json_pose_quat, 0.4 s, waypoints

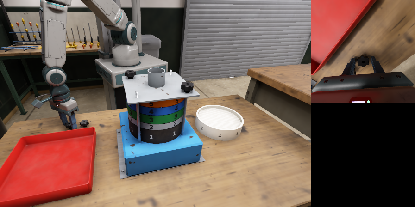R 251 -372 21, -1 0 -100, -88 -48 1, 48. Base. Camera 943 -386 461, -72 48 -50, 55 83 1
{"arm": {"position": [0.251, -0.372, 0.021], "rotation": [0.003, 0.860, -0.511, -0.003], "gripper": 0.048}, "base": [0.000, 0.000, 0.000]}

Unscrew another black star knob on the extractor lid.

{"arm": {"position": [0.252, -0.372, 0.046], "rotation": [0.002, 0.856, -0.516, -0.003]}}
